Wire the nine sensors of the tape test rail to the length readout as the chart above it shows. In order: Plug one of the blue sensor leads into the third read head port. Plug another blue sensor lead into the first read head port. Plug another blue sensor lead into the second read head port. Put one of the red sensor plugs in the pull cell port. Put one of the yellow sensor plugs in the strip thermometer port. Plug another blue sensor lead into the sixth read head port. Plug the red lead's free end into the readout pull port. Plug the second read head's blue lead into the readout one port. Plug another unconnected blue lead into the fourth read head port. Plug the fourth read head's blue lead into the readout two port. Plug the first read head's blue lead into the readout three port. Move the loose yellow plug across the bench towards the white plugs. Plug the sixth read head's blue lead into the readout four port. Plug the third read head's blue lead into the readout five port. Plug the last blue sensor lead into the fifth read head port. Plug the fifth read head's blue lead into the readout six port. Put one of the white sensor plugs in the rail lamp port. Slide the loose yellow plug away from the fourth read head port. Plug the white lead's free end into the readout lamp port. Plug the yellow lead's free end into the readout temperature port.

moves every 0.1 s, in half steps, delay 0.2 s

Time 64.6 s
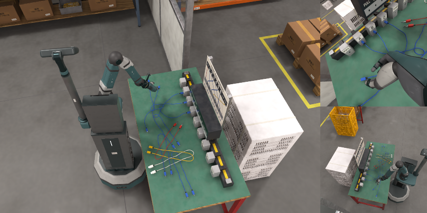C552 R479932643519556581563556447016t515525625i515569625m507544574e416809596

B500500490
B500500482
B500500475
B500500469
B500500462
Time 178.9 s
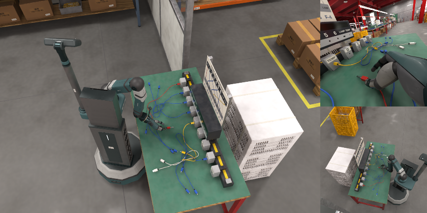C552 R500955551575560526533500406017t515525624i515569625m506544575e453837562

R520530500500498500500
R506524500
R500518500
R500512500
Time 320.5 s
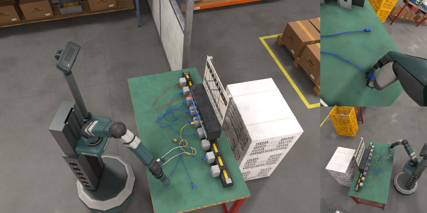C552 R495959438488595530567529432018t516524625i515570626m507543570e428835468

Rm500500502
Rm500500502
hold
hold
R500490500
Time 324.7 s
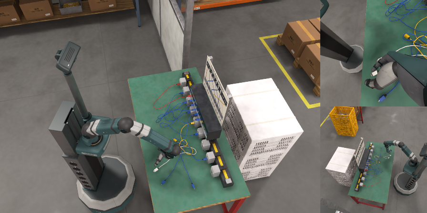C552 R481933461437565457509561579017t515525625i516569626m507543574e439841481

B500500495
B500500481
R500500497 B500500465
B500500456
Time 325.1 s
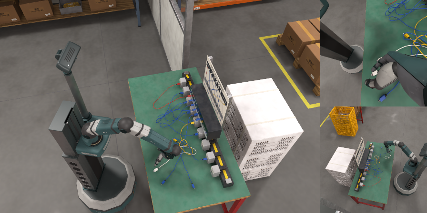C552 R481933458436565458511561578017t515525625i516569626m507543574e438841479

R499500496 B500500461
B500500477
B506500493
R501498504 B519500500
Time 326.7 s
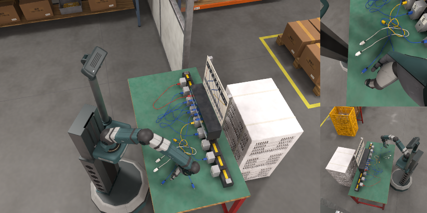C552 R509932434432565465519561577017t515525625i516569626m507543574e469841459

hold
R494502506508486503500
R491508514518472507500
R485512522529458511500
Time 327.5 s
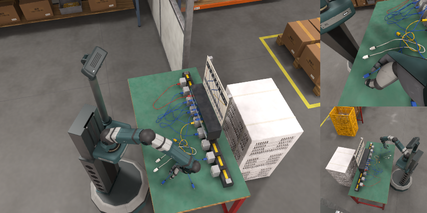C552 R505936439440569459482538591017t515525625i516569626m507543574e473846461

R481526524548456512500
R485546520538468508500
R491562511525480506500
R496556504
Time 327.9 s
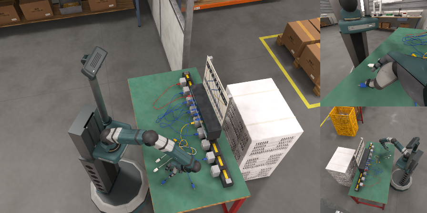C552 R502942444446577465451505587017t515525625i516569626m507543574e477852463

R499540501
R500522500
R500512500
hold
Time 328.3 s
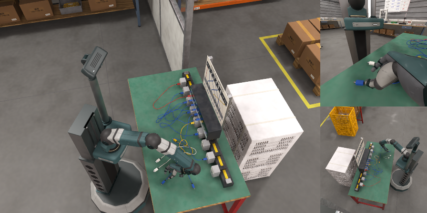C552 R501951445446577467448500585017t515525625i516569626m507543574e479859462

hold
hold
R489506488501502499500
R478512474503506497500
R471520467503508497500
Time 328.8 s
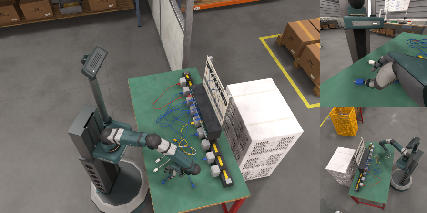C552 R501952444446578468449500586017t515525625i516569626m507543574e479860461

R474524470500508497500
R483530483500506497500
R492528491
R499524499
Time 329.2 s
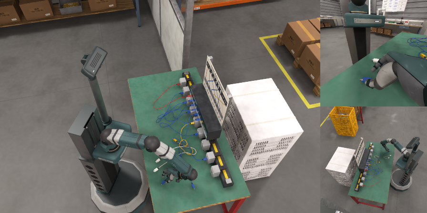C552 R496956439446579471453500588017t515525625i516569626m507543574e478860456

R500516500
R500510500
R500506500
R500504500
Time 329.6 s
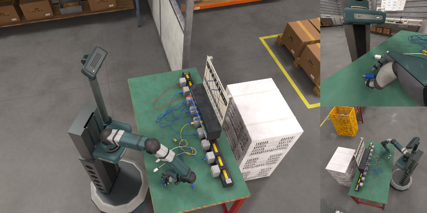C552 R495961438446579472454500589017t515525625i516569626m507543574e478863455

hold
hold
Rt499505500i500495500
hold
Rt499506500i500495500
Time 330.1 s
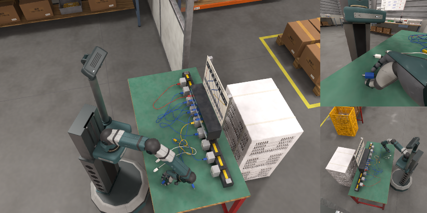C552 R495961438446579472454500589016t516525625i516568626m507543574e478863455

Rt499506500i500494500
Ri500494500
Rt498506500i500494500
Rt499506500i501493500
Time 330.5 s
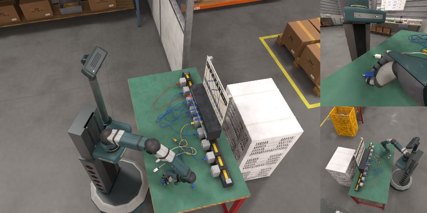C552 R495961438446579472454500589006t516531625i516561626m507543574e478863455

Rt499508498i501492498
Rt500520492i503481492m500500498
Rt502531485i505471484m500500497
Rt503533484i507469483m500500497
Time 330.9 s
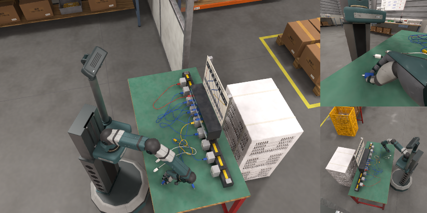C552 R495961438446579472454500589002t517534625i516558626m507544573e478863455

Rt502531486i506471485m500500497
Rt501523491i504478490m500500497
Rt500517494i503483494m500500497
Rt500516495i503485495m500500497
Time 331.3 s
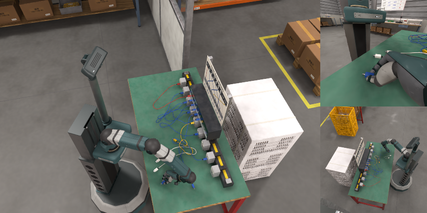C552 R495962438446579472454500589001t517535624i516557625m507544570e478863455

R500486500t500518494i503483494m500500497
R500458500t501521492i504479491m500500497
R506426506492504500500t500516495i502484494m500500497
R512402516476514501500m500500497
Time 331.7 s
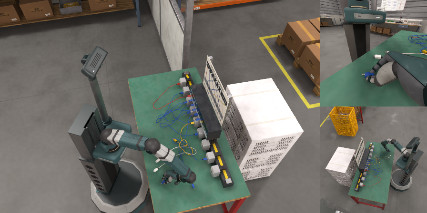C552 R496958438446579472454500589001t517535625i516558626m507544566e477860456

R521406527460524502500t500519493i503481492m500501498
R529434536449534502500t501523491i504478491
R533462537443542499500t502526489i505475488
R533478537444546496500t502529487i505472486
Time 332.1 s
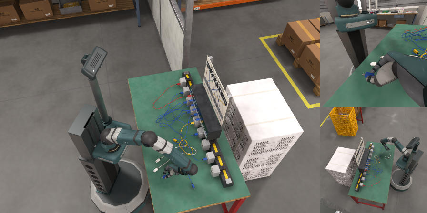C552 R500939444440569460472529591002t517535625i516558626m507545563e474847462

R530486535448550495500t502532485i506469484
R529490533449552493500t502533484i506468483
R529494530452554491500
R529496530455556488500
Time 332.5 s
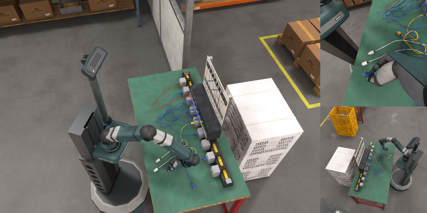C552 R506936452427556460506563578001t516535624i516558626m507545563e473842468

R526498530458558488500
R528498529461562488500
R526498527464562485500
R525498526466564485500
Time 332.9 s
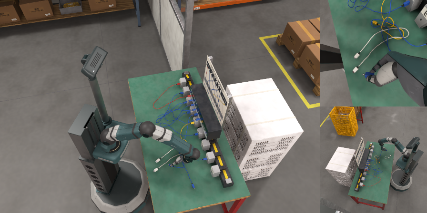C552 R512935460419553477540580546001t516535624i516558626m507545563e471839472

R523496527471564484500
R523498527472566482500
R523498527475566483500
R522496529478568480500
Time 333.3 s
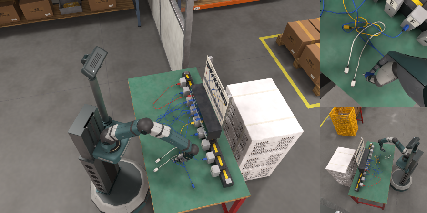C552 R516935467420560500560580509001t516535624i516558626m507545563e468833475

R523496530481568480500t503532485
R521496530483568480500
R521498530488568479500
R521498533491568479500
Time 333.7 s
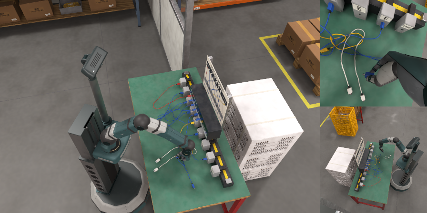C552 R522935474436572527564569467001t516535624i516558626m507545563e463827478

R521498533495570477500
R521500533496570476500
R522504534502570476500
R525506537505570476500
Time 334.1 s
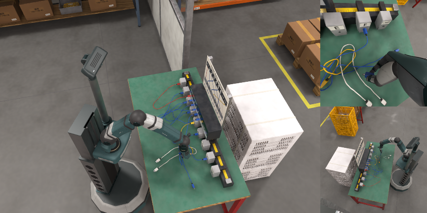C552 R527935482468582548549558435001t516535624i516558626m507545563e457821481

R526510539509568475500
R530516540513568473500
R537526542516566473500
R549538545520566475500
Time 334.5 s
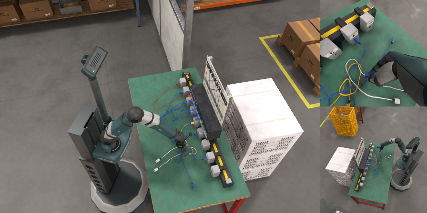C552 R534937491511580559523556420001t516535624i516558626m507545563e454819485

R561554544522556479500t503529487i505471485m500500499
R573566538517542483500t504532485i506468483
R570564527512524489500
R553550515506510494500
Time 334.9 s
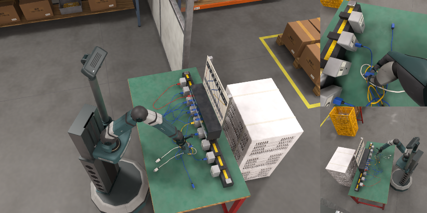C552 R550949501547566558499566425001t517535624i516558626m507545562e463827490

R534530506
R520516503
R511510500t500526489i505474488
Rt499519493i503481492m500501499
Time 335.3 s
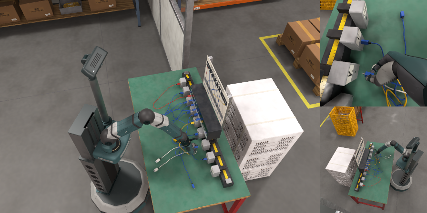C552 R557955503549565558498568426001t518535624i516557625m507545562e471835492

R501502499t499515495i503485494
hold
Rm500500501
hold
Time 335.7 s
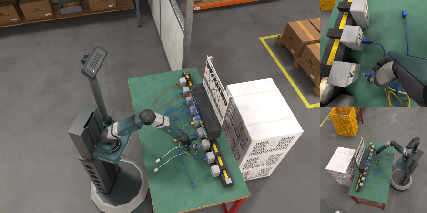C552 R557955503549565558498568426002t518534625i516558626m507546562e471836492

hold
hold
R507500499494490494500
R514498500492480489500
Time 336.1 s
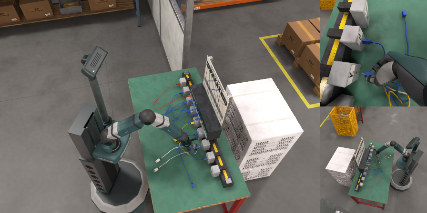C552 R557955502549565558498568426002t518534625i517558626m507546563e471836492

R516498502
R517500503497494497500
R517500503
R516500502500500500500
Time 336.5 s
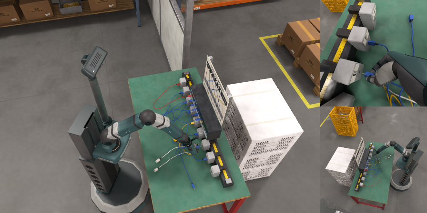C552 R561955503547565560509564424002t518534625i517558626m507546563e472837491

R514498503
R510498504
Rt499517494i502482493
Rt499520492i503479491
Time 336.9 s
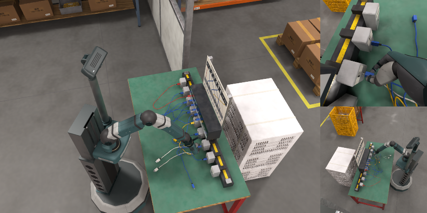C552 R563955504547565560509564424002t518535625i516558626m507546563e473839492

R504500502t500524490i504476489
Rt501527488i505473487
Rt502529487i506470485
Rt502531485i506467482
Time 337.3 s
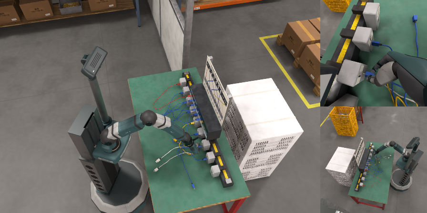C552 R563955503547565560509564424001t517536624i517558626m507546563e473839492

Rt502533484i506466481
R506498503t503534482i508465480
R510498504
R513498507
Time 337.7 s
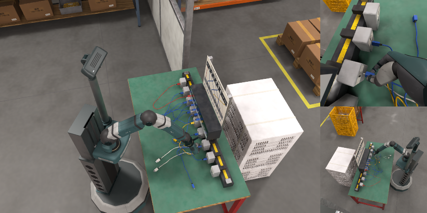C552 R563955504547565560509564424001t517536624i516558625m507546563e473839492

R514498509
R515498507
R517498509500498497500
R518498510
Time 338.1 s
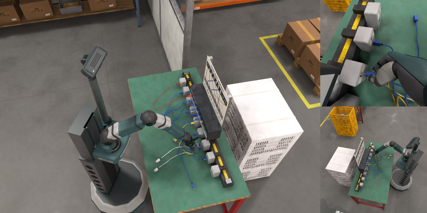C552 R564955504546565560508565424000t516537624i516559626m507546563e474840492

R518498510
Rt504532484
hold
hold
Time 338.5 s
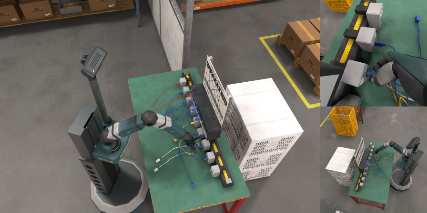C552 R565955504547565560509565424000t515538623i516559626m507546563e474840492

hold
R504498504t502517494i503480492
R499500501500500500500t501500500i500499500
R499500501500500500500t500498500i500502500
Rt500496500i500504500
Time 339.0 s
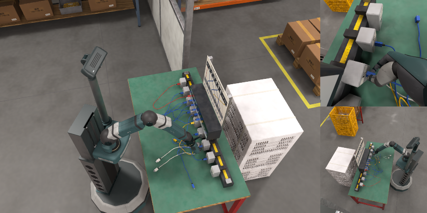C552 R565955504547565560509564424001t515537624i515560626m507546563e474840492

Rt500492500i500507499m500500502
R499498499t500491500m500498506
R490488490500502500500t500494500i500504499m500499504
R481476480500504500500t500497501i499500500m499499507
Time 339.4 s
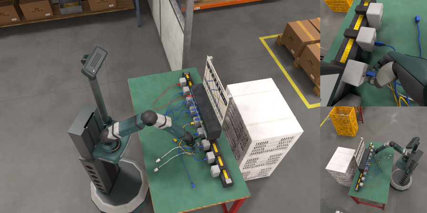C552 R565954505547565560509564424011t515530624i515567625m507545565e474840492

R469458474500504500500i500499500m499500506
R464446471500506500500
R465448475m500500503
R469458482500502500500
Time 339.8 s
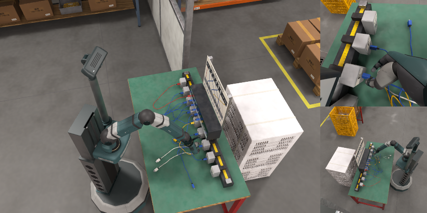C552 R560947499549564559507564424014t515526625i515568625m506544572e468832490

R480470488500502500500
R487480493m500500501
R493490496
R497494497
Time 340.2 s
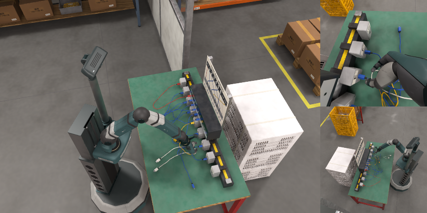C552 R555940496550564558506564424014t515527625i515568625m506544574e462826488

R499498499
hold
hold
R497498486493488498500t500498500i500501500
R496494467483474497500
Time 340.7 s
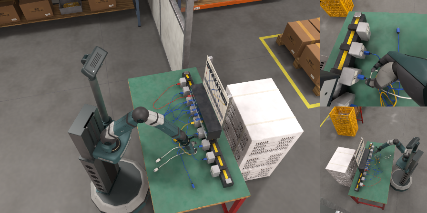C552 R555939496550564558506564424014t515527625i515568625m506544574e462825488

R495492449473460492500
R494490439466450491500
R494492436462446492500
R494494436461446494500
